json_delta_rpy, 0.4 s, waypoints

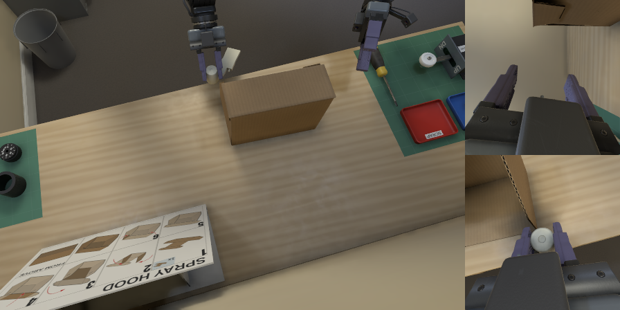R 241 -60 67, 72 19 -67, 26 -97 0, 33. L 216 323 170, 98 -17 -8, -5 17 -98, 75. Base. Camera 727 55 819, -33 -4 -94, -11 99 -1

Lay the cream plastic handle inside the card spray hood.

{"right": {"position": {"x": -17.6, "y": 71.3, "z": -8.0}, "rotation": {"roll": 0.0, "pitch": -0.2, "yaw": -1.4}, "grip": 0.00}, "left": {"position": {"x": 0.2, "y": 0.2, "z": 0.1}}}
